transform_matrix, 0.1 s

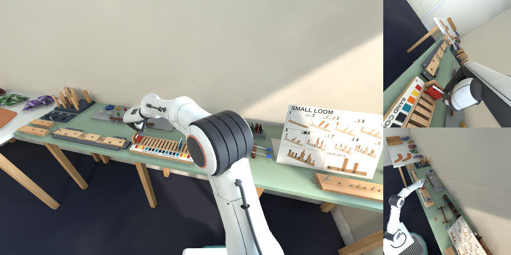R 695 441 94, 39 1 -92, 31 94 14, 0, tips 21 57 175, 23 76 178, 9 64 89, -14 61 79, -31 59 72. Camera 28 157 643, 78 -1 -62, -1 -100 0
matrix: -0.870 0.306 0.387 0.695 0.335 0.942 0.008 0.441 -0.362 0.137 -0.922 0.094; gripper: 0.000; thumb: 0.021 0.057 0.175; index: 0.023 0.076 0.178; middle: 0.009 0.064 0.089; ring: -0.014 0.061 0.079; little: -0.031 0.059 0.072

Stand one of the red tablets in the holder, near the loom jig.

matrix: -0.870 0.305 0.388 0.691 0.335 0.942 0.008 0.441 -0.363 0.137 -0.922 0.086; thumb: 0.022 0.064 0.173; index: 0.024 0.069 0.175; ring: -0.015 0.061 0.080; little: -0.030 0.059 0.072
